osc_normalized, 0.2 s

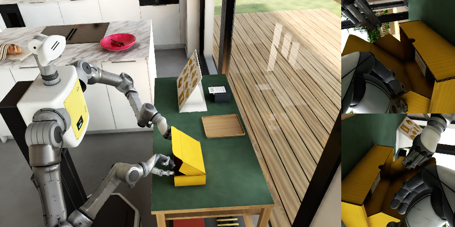R 529 -137 963, 87 0 -50, 4 100 7, 22, tips 15 32 134, 25 69 135, 7 70 135, -11 43 71. L 582 100 947, 88 0 -48, -4 100 -7, 0, tips 17 -43 133, 25 -55 133, 6 -57 134, -11 -46 60. Base. Camera 568 -995 1967, -2 79 -61, 100 -1 -5

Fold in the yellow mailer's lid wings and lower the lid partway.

[0.081, -0.175, 0.022, 0.015, 0.137, -0.013, 0.74, 0.006, 0.031, -0.002, -0.002, -0.016, 0.008, 0.000, -0.030, 0.005, 0.000, 0.000, 0.000, -0.002, -0.003, 0.001, 0.000, 0.000, 0.000, 1.00, 0.000, 0.000, 0.006, 0.000, 0.000, 0.000, 0.000, 0.000, 0.000, 0.000, 0.000, 0.000, 0.000, 0.000, 0.000]
